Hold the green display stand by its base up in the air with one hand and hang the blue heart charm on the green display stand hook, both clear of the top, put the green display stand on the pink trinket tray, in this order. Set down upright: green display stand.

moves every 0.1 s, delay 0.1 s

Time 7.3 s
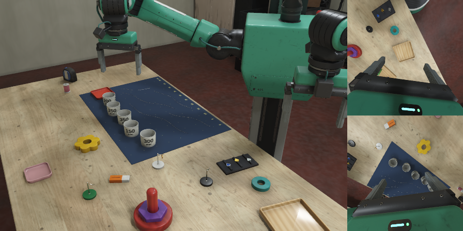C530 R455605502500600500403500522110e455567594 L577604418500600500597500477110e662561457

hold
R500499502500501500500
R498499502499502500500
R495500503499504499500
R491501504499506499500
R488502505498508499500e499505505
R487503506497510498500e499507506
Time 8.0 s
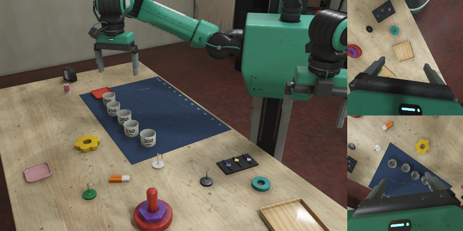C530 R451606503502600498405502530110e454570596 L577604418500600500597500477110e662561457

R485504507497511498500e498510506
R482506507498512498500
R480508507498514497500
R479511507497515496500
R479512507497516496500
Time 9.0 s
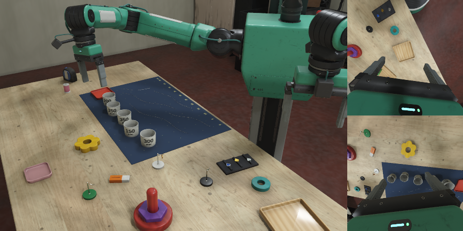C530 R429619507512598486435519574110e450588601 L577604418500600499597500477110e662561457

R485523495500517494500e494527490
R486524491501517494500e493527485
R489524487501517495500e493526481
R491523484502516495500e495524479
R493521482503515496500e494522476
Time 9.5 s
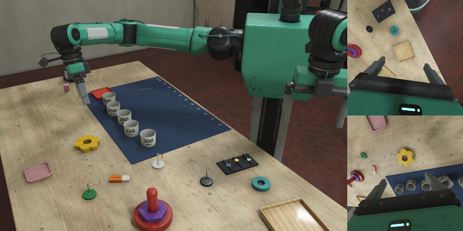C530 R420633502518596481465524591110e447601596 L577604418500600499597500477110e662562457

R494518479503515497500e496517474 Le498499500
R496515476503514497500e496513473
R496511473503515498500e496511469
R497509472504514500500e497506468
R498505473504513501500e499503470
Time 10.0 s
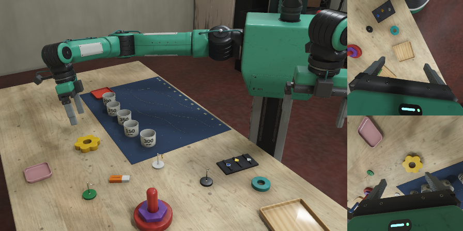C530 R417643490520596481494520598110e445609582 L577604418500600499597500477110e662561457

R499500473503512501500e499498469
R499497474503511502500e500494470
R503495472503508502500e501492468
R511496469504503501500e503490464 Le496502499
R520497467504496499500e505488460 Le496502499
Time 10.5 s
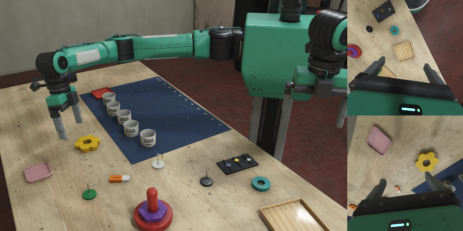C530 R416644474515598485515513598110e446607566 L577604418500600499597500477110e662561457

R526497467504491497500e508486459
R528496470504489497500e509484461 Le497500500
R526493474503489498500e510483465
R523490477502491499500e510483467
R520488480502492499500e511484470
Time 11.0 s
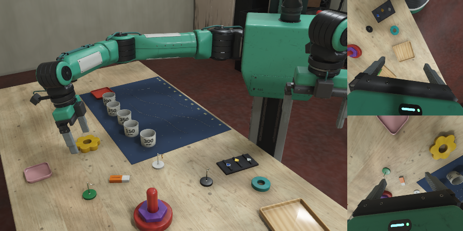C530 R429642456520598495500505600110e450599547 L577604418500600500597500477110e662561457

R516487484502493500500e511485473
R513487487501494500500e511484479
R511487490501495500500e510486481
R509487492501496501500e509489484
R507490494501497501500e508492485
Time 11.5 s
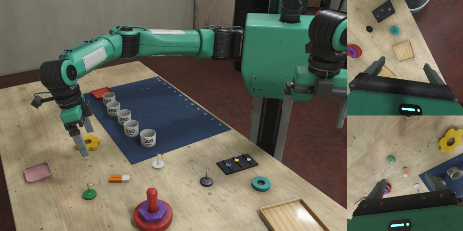C530 R437636447521598502488501599110e455590535 L577604418500600500597500477110e662561457

R505493497e506494489
R504494498500499501500
hold
hold
R501499501
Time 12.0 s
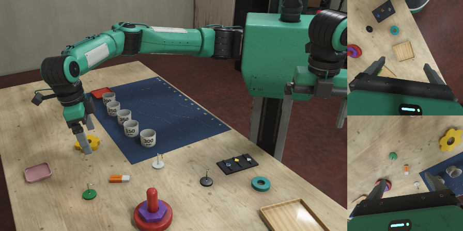C530 R439633445519598503484500599110e457586532 L577604418500600500597500477110e662561457

hold
R501500499500501500460 L501500502500499500460
R499503493500502499460 L498503506500495500460
R497508485500506499460 L494506510501488500460
R495518476500514498476 L489510514501477500460
R493528473500520497500 L487513517502468500463
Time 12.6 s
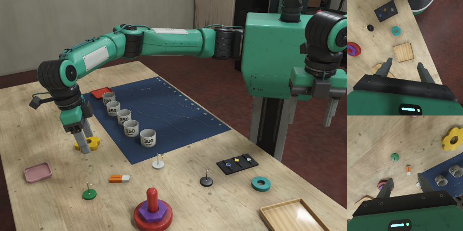C530 R437635441521598502489500599062e459588528 L576606420500600500599500486064e661561457

R495537479499522497500 L486513519502465500500
R498539488499519498500 L488512518502467500500
R499530497499510499500 L490508516501477501500
R501517501e503507495 L494505511500488501500
R502506501e504501495 L498503505500495500500
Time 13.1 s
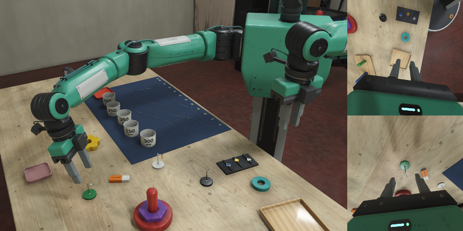C530 R435654431526596495521500598056e463598518 L568613429499600503591500542027e658560458

Re504502494
R502499501
hold
hold
hold
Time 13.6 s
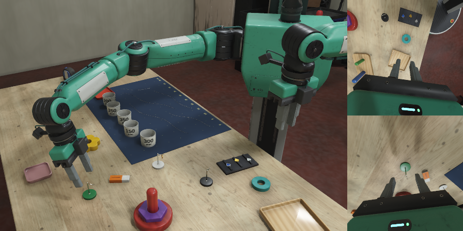C530 R435656431526597494521500598056e463598518 L567614430499600503589500546027e657560458

R503497502 L503498502
R503497503
R503497503
L502499501
hold
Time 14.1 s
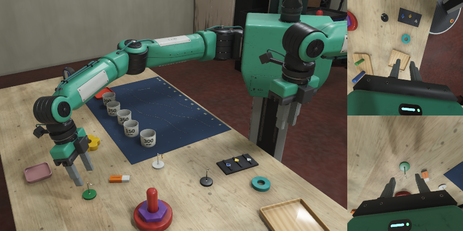C530 R435655432525597494521500598056e463598519 L567613431499600503589500546027e657560458

hold
R502505501500499500500
R503513501500498500500
R504522501500497500500 L501499501
R503527501500496500500
R502524501
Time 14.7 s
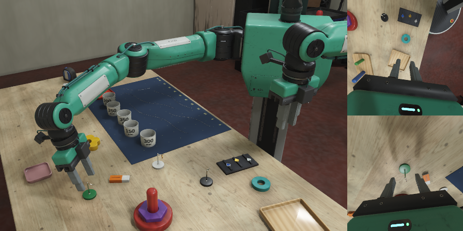C530 R436661431526596495518500598056e463601518 L567613430499600503589500546027e657560458

R502517502
R502510502
R502506502
R502502501
hold
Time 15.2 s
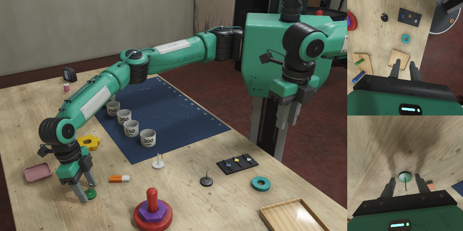C530 R436671431526596496516500599056e464606517 L567613431499600503589500546027e657560458

hold
hold
R502498502500500501473 L497503506500497501500
L492507512500492501500
R501498502500500500500 L489510516501481501500
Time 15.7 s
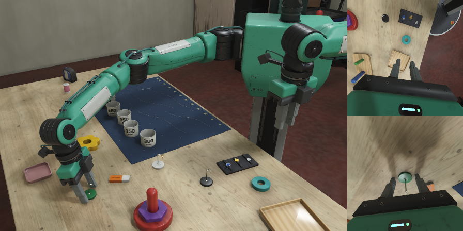C530 R436671431525597496516500599044e463606517 L566615432498600503587500549027e657560458

R501497501 L488512517502470501500e490495504
R502491501 L488512517501462502500
R502482501 L488511517501459502500
R502468502500499500500 L488511517501458502500
R503456501500497499500e506482494 L488511517501458503500
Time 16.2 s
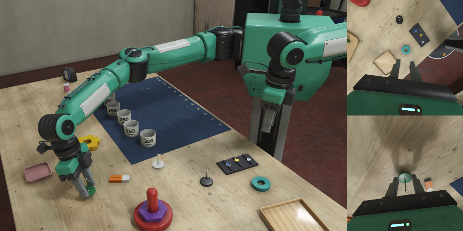C530 R436666431526597496516500599038e463604518 L559622441493600503540500592027e654557460

R508447503500494497500e507478494 L488511517500458503500
R517444506500490496500e505476498 L489511517499458503500
R533455511500488496500e495481513 L488511517499457503500
R548469515500487495500e488488522 L488510517499457503500e477482519
R556485518500487495500e487496523 L488512517499458502500e473482522
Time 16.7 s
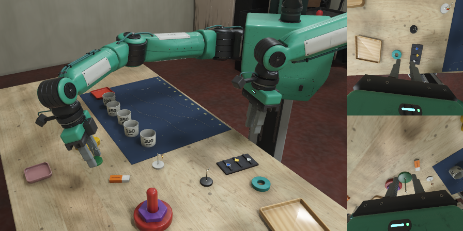C530 R446641435531595500500500600038e462592521 L551629450488599495460500592027e648548467

R559494519501488494500e490500519 L488513516498458502500
R561498519501488494500e493500513 L489514514498458502500
R561498518501488494500 L491515513498458502500e468494521
R557498517501489495500 L492516513497457501500e472507508
R551499515501492496500 L492518511497457500500e476519496
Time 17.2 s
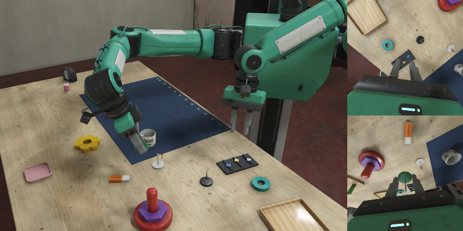C530 R478638445539592509476500597038e456590533 L545637457494598484406500534027e632539480

R538499511501495498500 L493520509497458500500e479527489
R524499507 L495522508497459500500e481531485
R512499504 L496527507498463500500e482536483
R505499502500500499500 L498530505498469500500e485539482
L499527504498482500500e490534484
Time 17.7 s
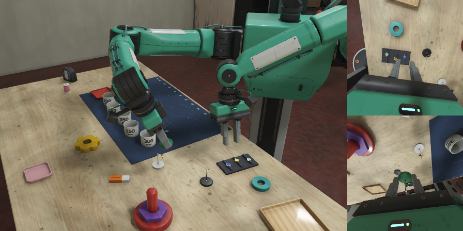C530 R492638449540591513470500595038e455590535 L541650462509598480408500460027e621553475

L501521502499494500500e494523490
L502510501
hold
hold
hold
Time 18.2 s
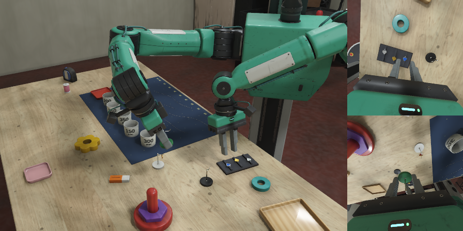C530 R492638449541591513470500595038e455590535 L540658462511597480413500451027e618563471

hold
hold
hold
R501499500
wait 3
L501509500500499500500e498515493
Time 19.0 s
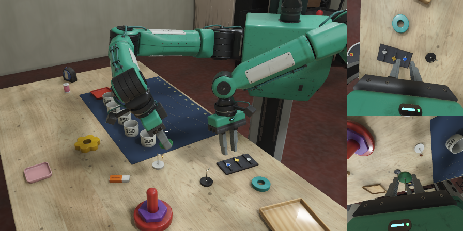C530 R492638449541590513470500595038e455590534 L540658462511597480413500451027e618563471

L501519500500498500500e498524489
L501525500500498500500e496525491
L501525500500498500500e496525492
L501519501e498523492
L501510500e500517493
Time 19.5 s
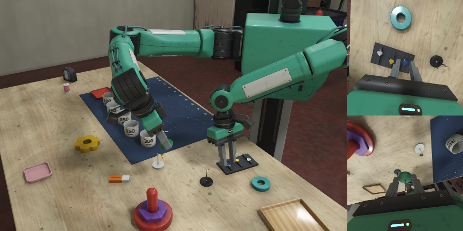C530 R492638449541590513470500595038e455590534 L540669462512597481415501448027e617572467

L501504500e500510496
hold
hold
hold
L502500501500499500483
hold
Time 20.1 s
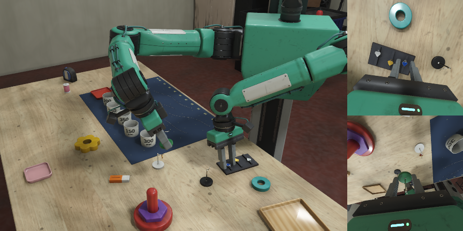C530 R492638449541590513470500595038e455590534 L540671462512597481415500448027e618576465

hold
L501500501
L501500501500500500495
hold
L501496501
L501488501
L501476500498504500500
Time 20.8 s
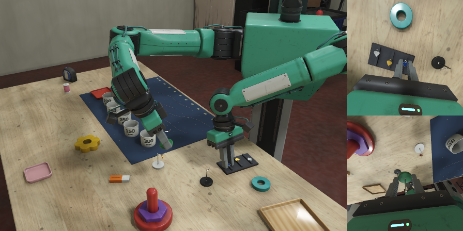C530 R492638449541590513470500595038e455590534 L540671462512597481415500447014e618576465

L501463501495510498500
L501457501491518496500
L499459501485527495500
L496463500481532495500
L492465498480534497500
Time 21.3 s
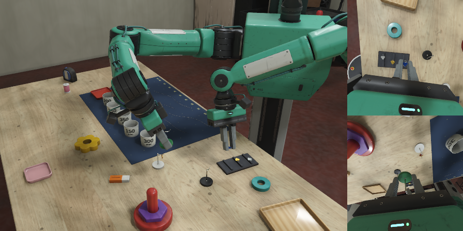C530 R492638449541590513470500595038e455590534 L540652462509593464404499473014e619562470

L488466497480534500500
L483468496480534503500
L478472495481535506500
L475475493482535509500
L473478493483534511500e520497492
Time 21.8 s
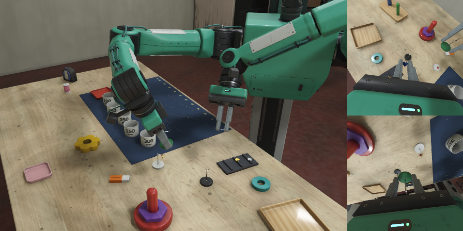C530 R492638449541590513470500595038e455590534 L531635460474572436408500538014e624548477

L471481493484534513500e522509482
L468483492486535516500e526527468
L467486491489535517500e530547456
L467492491492530515500e522561457
L465499489496520511500e506564467
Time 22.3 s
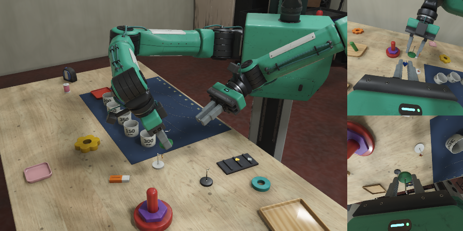C530 R492638449541591513470500595038e455590534 L514625456421542456451500587014e637556465

L468505490498510506500e493555480
L478508493e490541489
L490506497
L498502498
L501500500501500501500
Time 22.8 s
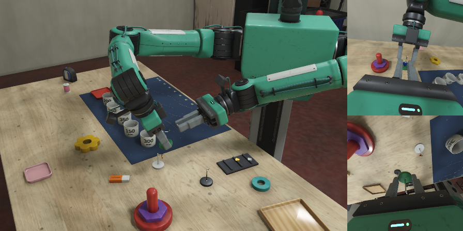C530 R492638449541590513470500595038e455590535 L499627452410531470469501595014e637579455

hold
hold
hold
L497502501
L493505501e492515499
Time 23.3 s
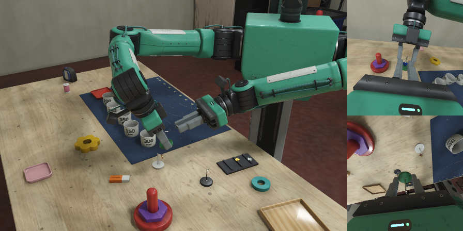C530 R492638449541590513470500595038e455590534 L499627452409531471469500595014e637580455

L493506501e492516499
L495504501e495513499
L498501501
hold
hold
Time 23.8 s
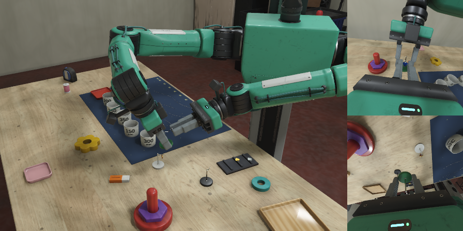C530 R492638449541590513470500595038e455590534 L495630451409531471469500595014e634586454

hold
hold
L500499501e498504500
Le498508499
L499500500e497510499
Le498509499
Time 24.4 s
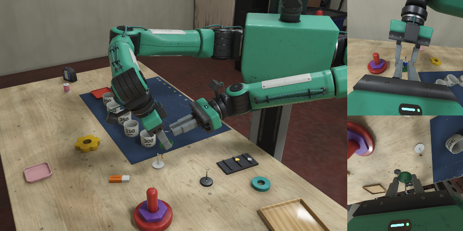C530 R492638449541590513470500595038e455590534 L495630452409531471469500595014e634587454

L500500501e497511499
L500500500e498510499
L499501500e498511499
L499501500e498512499
L499501500e497508500
